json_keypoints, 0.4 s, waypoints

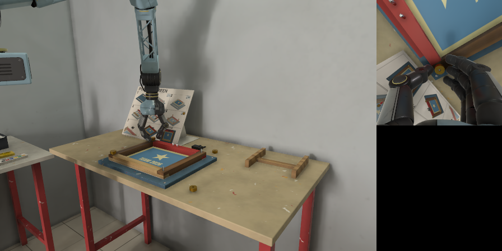R 647 232 68, -3 0 -100, -97 23 3, 31, tips 0 -27 175, 30 22 177, 0 28 179, -30 22 177. Camera 168 -948 433, 48 84 -25, 86 -50 -2
{"arm": {"points": [650.7, 231.5, 187.9, 671.7, 226.0, 67.1, 621.8, 237.6, 68.8], "thumb": [0.0, -26.7, 175.3], "index": [30.3, 21.9, 176.5], "middle": [0.0, 27.9, 178.5], "ring": [-30.3, 21.7, 177.0]}}

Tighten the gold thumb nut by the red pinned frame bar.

{"arm": {"points": [650.4, 234.7, 188.0, 669.8, 244.0, 67.2, 623.8, 221.0, 69.0], "thumb": [0.0, -28.2, 175.3], "index": [30.3, 25.9, 177.8], "middle": [0.0, 26.9, 177.9], "ring": [-30.3, 24.6, 177.2]}}
